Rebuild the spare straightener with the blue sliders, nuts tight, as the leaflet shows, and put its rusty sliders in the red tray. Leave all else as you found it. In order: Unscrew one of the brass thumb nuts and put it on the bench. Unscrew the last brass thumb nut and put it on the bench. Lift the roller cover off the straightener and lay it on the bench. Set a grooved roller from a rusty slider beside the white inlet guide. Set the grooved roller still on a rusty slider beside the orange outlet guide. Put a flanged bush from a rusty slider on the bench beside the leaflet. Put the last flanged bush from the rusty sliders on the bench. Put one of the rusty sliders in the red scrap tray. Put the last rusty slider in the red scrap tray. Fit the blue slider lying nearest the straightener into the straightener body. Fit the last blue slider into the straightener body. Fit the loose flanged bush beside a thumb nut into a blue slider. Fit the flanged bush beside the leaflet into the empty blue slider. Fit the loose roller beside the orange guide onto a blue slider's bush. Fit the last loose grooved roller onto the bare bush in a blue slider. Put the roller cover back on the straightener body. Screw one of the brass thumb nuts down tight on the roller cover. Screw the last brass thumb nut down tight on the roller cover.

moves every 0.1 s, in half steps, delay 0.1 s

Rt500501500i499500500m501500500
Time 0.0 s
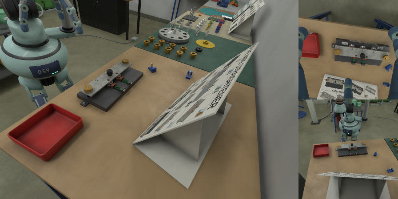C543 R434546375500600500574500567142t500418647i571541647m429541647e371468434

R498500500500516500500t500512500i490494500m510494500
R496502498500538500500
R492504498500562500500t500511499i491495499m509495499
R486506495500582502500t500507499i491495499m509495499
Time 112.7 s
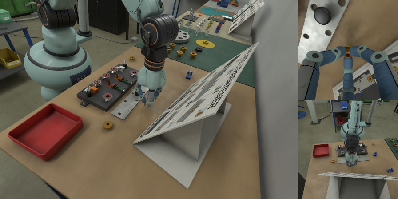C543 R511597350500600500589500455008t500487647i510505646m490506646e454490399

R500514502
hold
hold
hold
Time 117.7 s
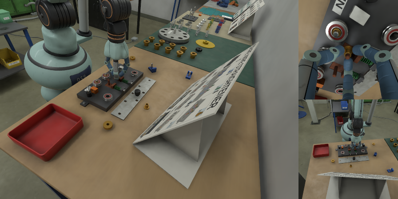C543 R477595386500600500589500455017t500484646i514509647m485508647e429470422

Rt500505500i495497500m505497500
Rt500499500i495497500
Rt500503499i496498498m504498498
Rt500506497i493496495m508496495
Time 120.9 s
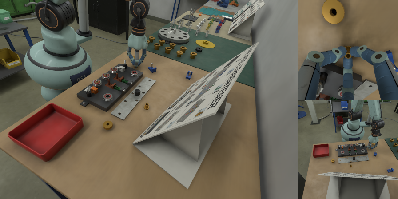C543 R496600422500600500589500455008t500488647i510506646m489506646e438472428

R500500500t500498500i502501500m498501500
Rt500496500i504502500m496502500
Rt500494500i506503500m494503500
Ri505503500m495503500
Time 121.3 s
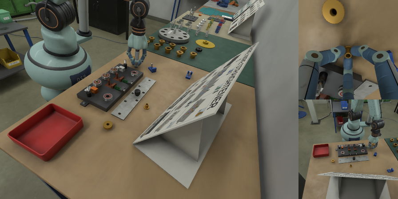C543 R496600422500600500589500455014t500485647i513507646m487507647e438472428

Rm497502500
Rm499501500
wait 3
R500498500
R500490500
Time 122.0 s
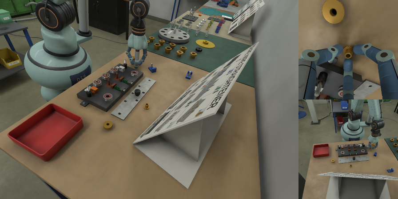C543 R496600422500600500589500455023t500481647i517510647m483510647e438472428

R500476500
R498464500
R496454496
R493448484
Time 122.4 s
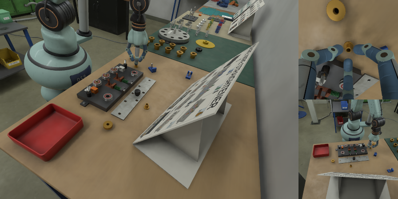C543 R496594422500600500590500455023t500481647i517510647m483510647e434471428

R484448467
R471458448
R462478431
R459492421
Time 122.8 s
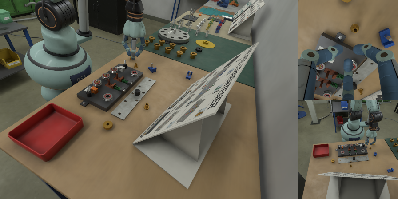C543 R491584413501600500589499455023t500481647i517510647m483510647e425468429

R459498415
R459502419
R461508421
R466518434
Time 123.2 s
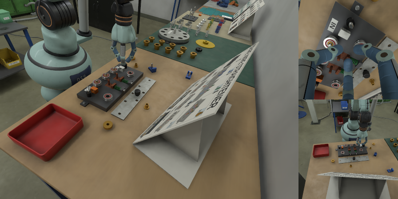C543 R482584395501600500589500455023t500481647i517510647m483510647e422467429

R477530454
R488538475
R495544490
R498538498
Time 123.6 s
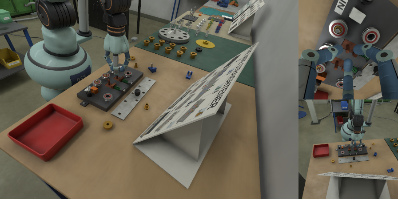C543 R478591386500600500589500455023t500481647i517510647m483510647e425468425

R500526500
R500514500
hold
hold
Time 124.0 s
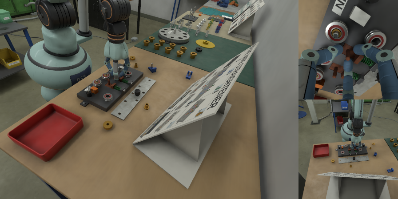C543 R477596386500600499589500455023t500481647i517510647m483510647e429470422

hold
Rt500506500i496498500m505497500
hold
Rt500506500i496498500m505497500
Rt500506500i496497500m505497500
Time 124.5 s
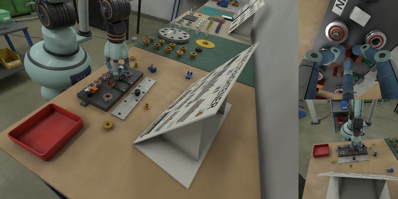C543 R477596386500600499589500455015t500486647i514508647m486508647e429470422

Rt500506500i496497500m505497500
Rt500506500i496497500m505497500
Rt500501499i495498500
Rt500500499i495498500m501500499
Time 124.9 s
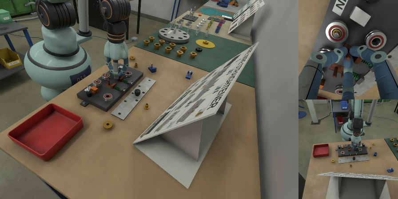C543 R477596386500600499589500455006t500490648i510505647m490506648e429470423

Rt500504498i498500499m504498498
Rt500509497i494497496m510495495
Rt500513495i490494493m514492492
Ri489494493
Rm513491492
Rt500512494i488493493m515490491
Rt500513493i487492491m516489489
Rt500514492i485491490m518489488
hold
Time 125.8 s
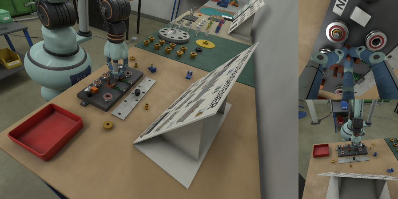C543 R477596386500600499589500455002t500491647i508504646m491505647e429470423

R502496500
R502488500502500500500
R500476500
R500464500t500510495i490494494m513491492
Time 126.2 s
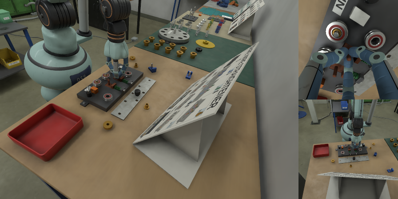C543 R477595386500600500589500455002t500492647i508504646m491505647e428469423

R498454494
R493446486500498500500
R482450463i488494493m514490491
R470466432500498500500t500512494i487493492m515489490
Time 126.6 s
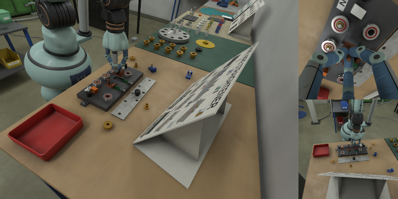C543 R477585384500600500590500456002t500492647i508504646m491505648e423468427

R462482411500498500500t500513493i485492491m517488489
R456494403i485492490m518488488
R454498399500498502500
R454500399
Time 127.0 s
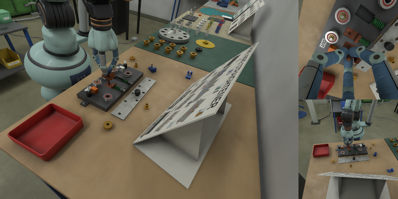C543 R469580366501600501590500457002t500492647i508504646m491505648e424468423

R454502397498496500500
R456502399
R454500399498498502500
R454500397498498502500
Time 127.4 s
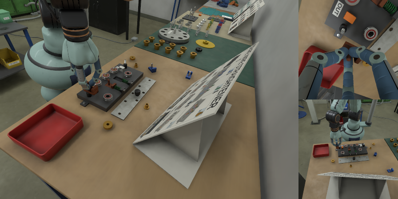C543 R459580344501600501591500459002t500492647i508504646m491505648e427472412

R454502397
R456504399498498500500
R458508405
R465518422498498502500
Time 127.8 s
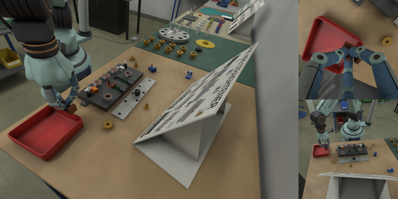C543 R449580322501600501592500460002t500492647i508504646m491505648e428478397

R475526444498498502500
R488526471498498500500
R495518490
hold
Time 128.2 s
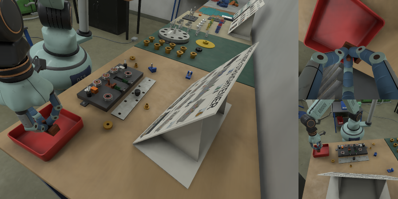C543 R443585309500600501592500462002t500492647i508504646m491505648e427484386

hold
R502500500
hold
R500506502
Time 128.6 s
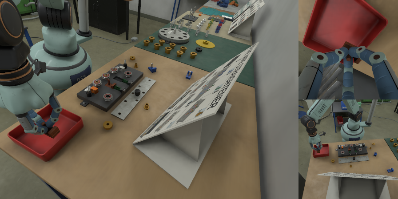C543 R443586309500600500592500462002t500492647i508504646m491505648e427484386

R498516504500504500500
R496526506
R498532504
R500532500
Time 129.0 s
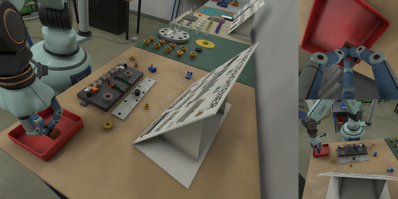C543 R442589309500600500592500460002t500492647i508504646m491505648e427485385

R500530500
R500524500
R500516500
R500510500
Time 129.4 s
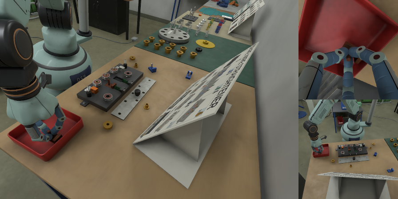C543 R442596309500600500592500460002t500492647i508504646m491505648e428487382

hold
hold
hold
Rt500507497i492496496m509493495
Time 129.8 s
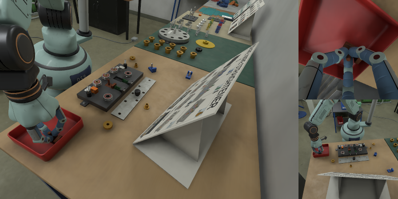C543 R442597309500600500592500460002t500492647i508504646m491505648e428488382

Rt500499500i499500500m501500500
Rt500498500i502501500m498501500
Rt500496499i503502499m497502499
Rt500490499i508505499m492504499
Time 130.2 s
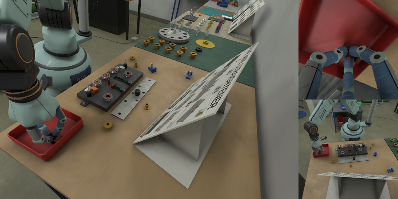C543 R442597309500600500592500460006t500489648i510505647m490506648e428488382

Ri508505500m493504499
Rt500494500i505503501m495503500
Rt500499500m499501500
hold
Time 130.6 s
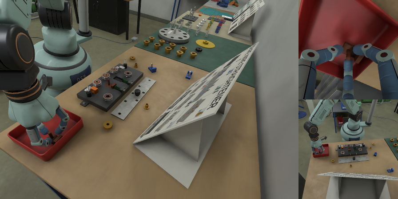C543 R442597309500600500592500460022t500481647i517509647m484510647e428488382

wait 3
R500494500
R500488500
R500480500
R500468500
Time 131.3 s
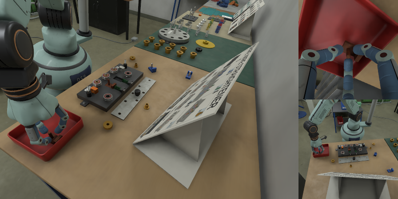C543 R442595309500600500592500460022t500481647i517509647m484510647e428487383

R502460506
R507456516500502500500
R516460535
R526474560
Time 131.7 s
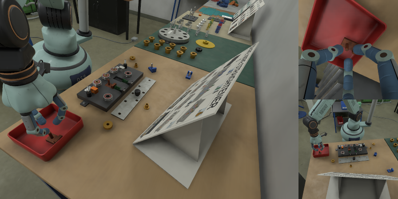C543 R443586312500600500591500459022t500481647i516509647m484510647e427484387

R535486578500502500500
R539494587
R541498587
R540500589502502500500
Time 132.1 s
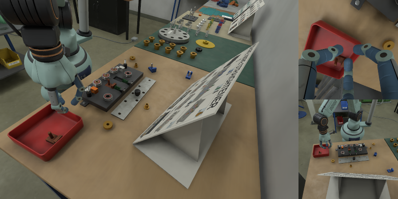C543 R451584329500600499591500459022t500481647i516509647m484510647e428477400

R540500591
R540500589
R540500591502502500500
R540500589
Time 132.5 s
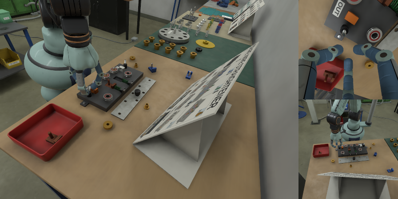C543 R460584349500600499591500457022t500481647i516509647m484510647e427472412

R539502587
R537506584502502500500
R532516572
R523530550
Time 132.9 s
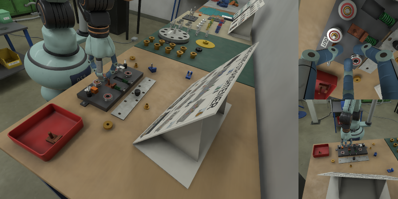C543 R469585368499600499590500456022t500481647i517509647m484510647e425469422

R514538527
R505544510
R502538502500500498500
R500526500
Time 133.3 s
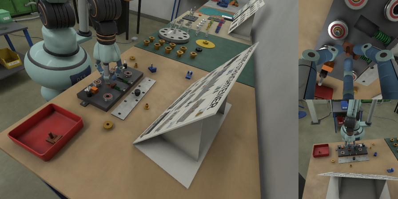C543 R471593373499600500590501456022t500481647i516509647m484510647e428470420

R500512500
hold
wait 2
R498500498
R498500496
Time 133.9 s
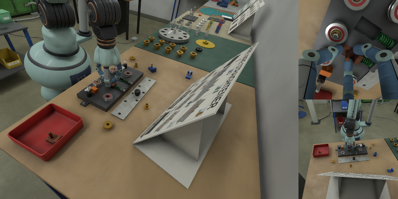C543 R471596373500600500590500456022t500481647i516509647m484510647e430471419

hold
hold
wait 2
R502500502
hold
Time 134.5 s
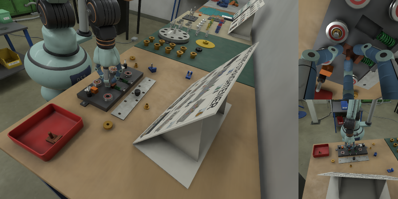C543 R471596373500600500590500456022t500481647i516509647m484510647e430471419

hold
hold
Rt500505500i495498500m505497500
hold
Rt500505500i495497500m505497500
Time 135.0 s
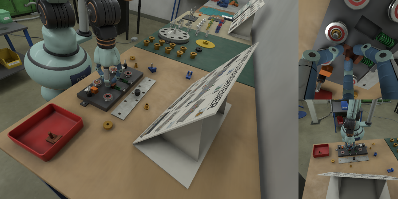C543 R471596373500600500590500456018t500483647i515509647m485509647e430471419

Rt500505500i495497500m505497500
Rt500505500i495497500m505497500
Rt500505500i495497500m505497500
Rt500501500i495497500m501499499
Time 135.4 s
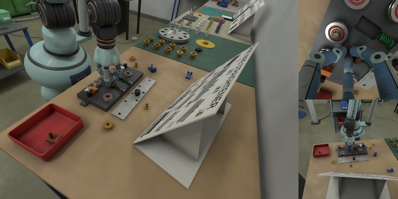C543 R471596373500600500590500456006t500489647i509505647m490506648e430471419

Rt500502499i499499499m503498498
Rt500507497i493496496m509494495
Rt500511494i488493491m515491491
Ri489493493
Rm513492492
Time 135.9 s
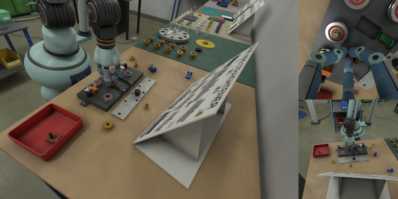C543 R471596373500600500590500456003t500490647i507504646m492505647e430471419

hold
Rm513491492
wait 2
R500490500502500500500
R500482500
R500470500
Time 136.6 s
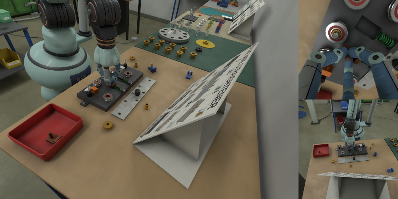C543 R471595373500600500590500456003t500490647i507504646m492505647e429471419

R498458498
R494450494
R489450483t500511494i488493492m514490491
R475460458t500512494i486493491m515489490
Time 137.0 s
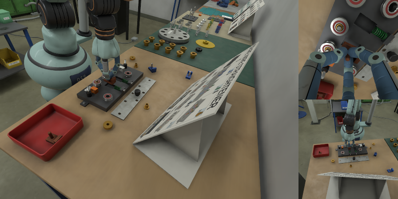C543 R471587373500600501590500456002t500490647i507504646m492505647e425469423

R460472437500498500500t500513493i485492490m517488488
R451484425
R447496419
R447500417500498502500
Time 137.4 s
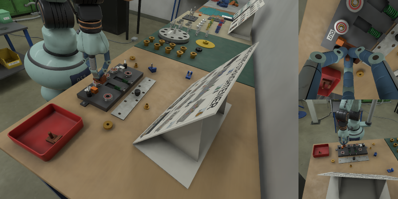C543 R463580360501600501590500457002t500490647i506504646m492505647e424468422

R447500415
R445502416
R443502416498498502500
R445502416
